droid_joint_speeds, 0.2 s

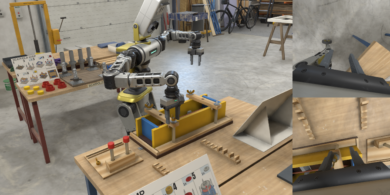R joints 74 77 -72 95 -93 92 43, 418 -441 993, 1 0 -100, -44 -90 -1, 52. L joints 85 102 -77 130 -84 95 110, 269 399 1031, 0 0 -100, 99 -15 0, 50. Torso joints 450. Base. Camera 857 -1526 1604, -43 81 -39, 89 45 -5

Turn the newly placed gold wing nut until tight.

[-0.10, 0.40, 0.02, 0.35, 0.11, -0.09, -0.18, 0.53, 0.00, 0.00, 0.00, 0.00, 0.00, 0.00, 0.00, 0.54, 0.000, 0.000, 0.000, 0.00]
